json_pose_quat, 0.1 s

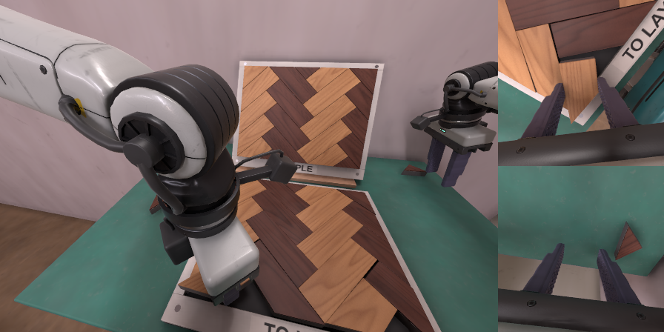R 597 -490 62, -2 -34 -94, 100 -3 -1, 53. L 257 70 72, 1 1 -100, -77 -63 -1, 53. Base. Camera 156 11 374, 79 11 -60, 14 -99 0
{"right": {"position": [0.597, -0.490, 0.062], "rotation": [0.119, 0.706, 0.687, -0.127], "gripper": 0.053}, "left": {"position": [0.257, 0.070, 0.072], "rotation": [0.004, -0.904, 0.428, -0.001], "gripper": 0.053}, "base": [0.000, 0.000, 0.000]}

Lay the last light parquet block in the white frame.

{"right": {"position": [0.598, -0.489, 0.062]}, "left": {"position": [0.254, 0.068, 0.072], "rotation": [0.000, -0.913, 0.409, 0.000], "gripper": 0.043}}
